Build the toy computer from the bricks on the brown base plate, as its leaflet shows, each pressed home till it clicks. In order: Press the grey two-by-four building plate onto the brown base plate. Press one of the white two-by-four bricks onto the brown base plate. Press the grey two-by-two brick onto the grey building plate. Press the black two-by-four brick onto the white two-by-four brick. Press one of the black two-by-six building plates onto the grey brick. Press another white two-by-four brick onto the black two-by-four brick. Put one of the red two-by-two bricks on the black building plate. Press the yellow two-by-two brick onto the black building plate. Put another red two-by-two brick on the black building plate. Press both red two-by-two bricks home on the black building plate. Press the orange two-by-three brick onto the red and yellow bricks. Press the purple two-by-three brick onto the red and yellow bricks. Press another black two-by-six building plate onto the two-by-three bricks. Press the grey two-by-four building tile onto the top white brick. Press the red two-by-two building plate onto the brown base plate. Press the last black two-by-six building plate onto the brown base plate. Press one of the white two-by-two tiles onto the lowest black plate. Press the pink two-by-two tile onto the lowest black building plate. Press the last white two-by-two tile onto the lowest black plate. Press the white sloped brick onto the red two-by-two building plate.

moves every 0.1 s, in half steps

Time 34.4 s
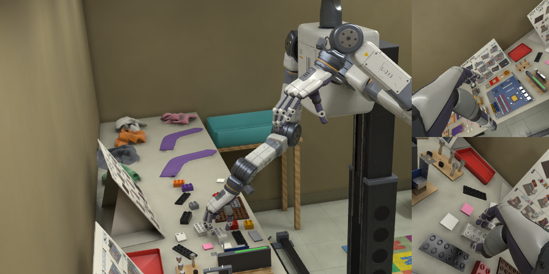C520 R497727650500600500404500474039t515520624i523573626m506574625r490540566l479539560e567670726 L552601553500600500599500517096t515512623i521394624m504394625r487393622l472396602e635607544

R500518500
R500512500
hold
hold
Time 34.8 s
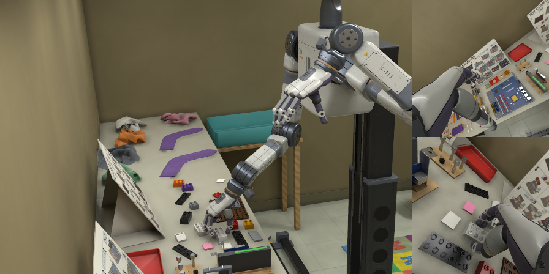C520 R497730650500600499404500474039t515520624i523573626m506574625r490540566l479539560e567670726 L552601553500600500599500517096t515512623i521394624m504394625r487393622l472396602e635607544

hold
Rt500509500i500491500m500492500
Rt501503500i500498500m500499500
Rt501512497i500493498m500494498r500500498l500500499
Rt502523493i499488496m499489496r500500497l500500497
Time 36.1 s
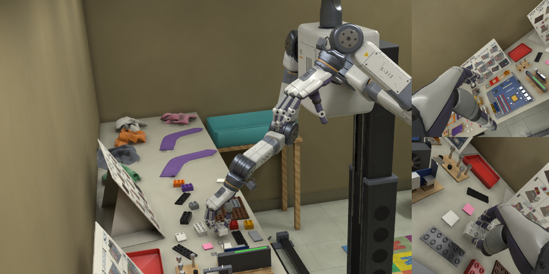C520 R498724652500600500409500458025t515527624i524568625m506568624r491540559l479540553e564669733 L552601553500600500599500517096t515512623i521394624m504394625r487393622l472396602e635607544

R514476530500458500500
R516484534500460500500
R517488536500460500500i498483494r499501499l500501499
R517492536500460500500
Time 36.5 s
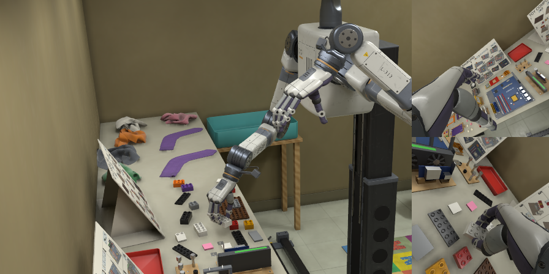C520 R501720658499600500424500435025t515527624i524568625m506568624r490541557l478541552e558666747 L552601553500600500599500517096t515512623i521394624m504394625r487393622l472396602e635607544

R517494536500458497500
R517498538500460497500i498483495r500501499
R515498537500460500500
R518500537500460500500
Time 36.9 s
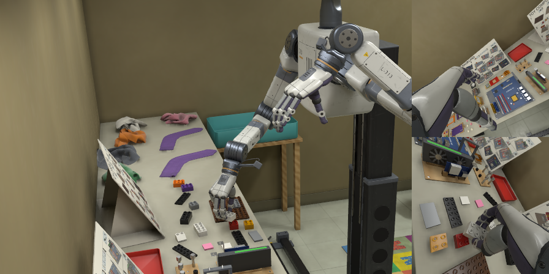C520 R504719665500600500445500417025t515527624i524568625m506568624r490542556l478542551e552660760 L552601553500600500599500517096t515512623i521394624m504394625r487393622l472396602e635607544

R518500537500458500500
R518500537499458498500
R517500536499460498500
R515500537499460498500
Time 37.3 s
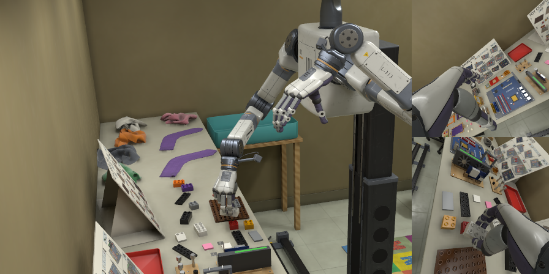C520 R508719672500600500470500405025t515527624i524568625m506568624r490542556l478542551e545652769 L552601553500600500599500517096t515512623i521394624m504394625r487393622l472396602e635607544

R517500538500460500500
R518504537500460500500
R517510533502460499500
R512522527502462499500
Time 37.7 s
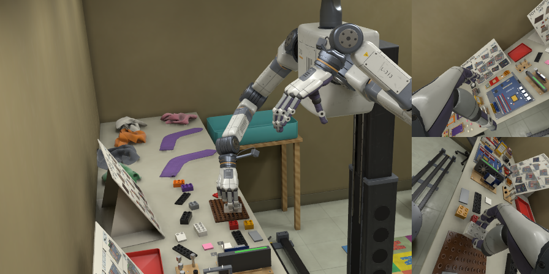C520 R511720679500600500496500400025t515527624i524568625m506568624r490542556l478542551e540645774 L552601553500600500599500517096t515512623i521394624m504394625r487393622l472396602e635607544

R508528519500466500500
R505530512499476498500
R504522505
R501512502
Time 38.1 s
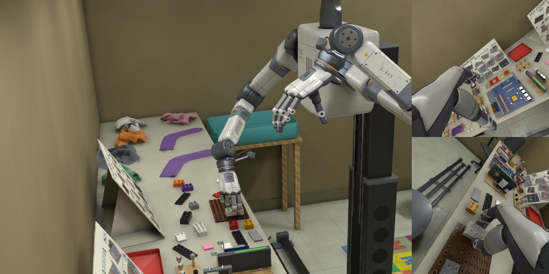C520 R512725682500600500513500401025t515527624i524568625m506568624r490542556l478542551e538644773 L552601553500600500599500517096t515512623i521394624m504394625r487393622l472396602e635607544

hold
hold
R503504503
R505508506
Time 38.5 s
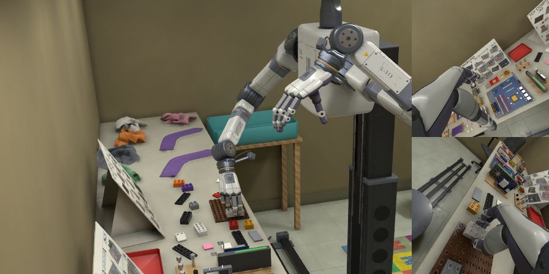C520 R513726682500600500513500401025t515527624i524568625m506568624r490542556l478542551e538644773 L552601553500600500599500517096t515512623i521394624m504394625r487393622l472396602e635607544

R505508506
R503506503
R500506500
R500508500
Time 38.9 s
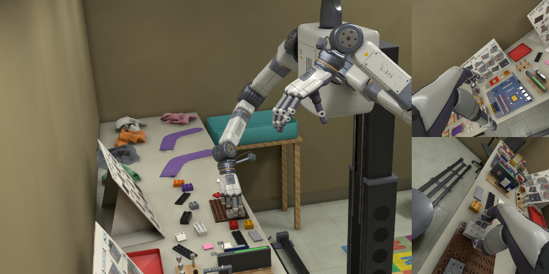C520 R513727683500600500513500401025t515527624i524568625m506568624r490542556l478542551e538645773 L552601553500600500599500517096t515512623i521394624m504394625r487393622l472396602e635607544

hold
R502504499500502500500
hold
hold
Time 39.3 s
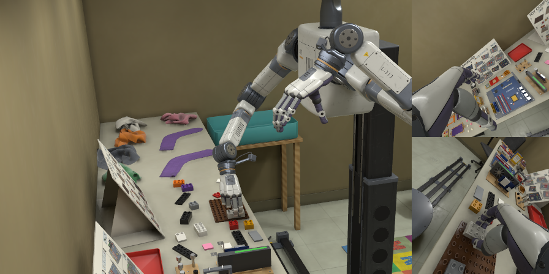C520 R513728683500600500512500401025t515527624i524568625m506568624r490542556l478542551e539645773 L552601553500600500599500517096t515512623i521394624m504394625r487393622l472396602e635607544

R500502500
R501504502
R501510502
R503516503
R503520503
R502526506
